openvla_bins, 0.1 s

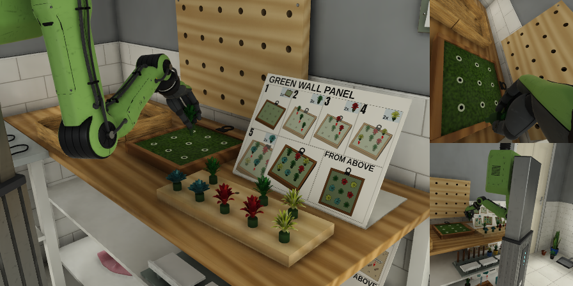R -71 -60 1251, 43 83 36, 7 -43 90, 14, tips 15 31 124, 21 61 125, 4 59 125, -12 55 121. Base. Camera 549, -4 -93 -36

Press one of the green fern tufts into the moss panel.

123 135 138 127 123 126 1 128 128 128 128 128 128 128 128 128 128 128 128 128 128 128
